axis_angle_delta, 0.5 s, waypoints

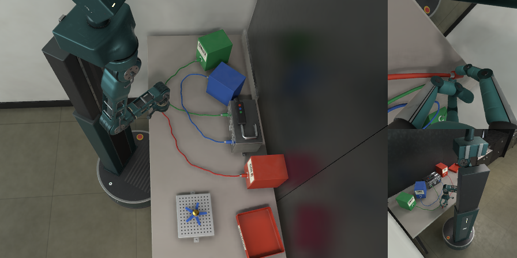R 72 203 891, -48 37 -79, -62 49 61, 25, tips 0 29 106, 14 8 149, -15 8 149. Base. Camera 537 -509 2377, -13 40 -91, 89 44 7

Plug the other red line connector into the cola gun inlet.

position: 10.9 -0.9 4.3; rotation: -0.06 -0.02 -1.00 32.9; gripper: 1.0; thumb: 0.0 0.0 0.0; index: -1.5 -1.0 -1.0; middle: 1.5 -1.0 -1.0
base: 0.0 0.0 0.0
